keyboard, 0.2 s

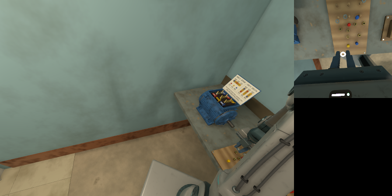R 488 622 222, 0 100 -1, 24 -1 -97, 17. Base. Camera 749, 0 73 69, 100 0 0

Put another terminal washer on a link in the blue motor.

> d5 r29 w36 x17
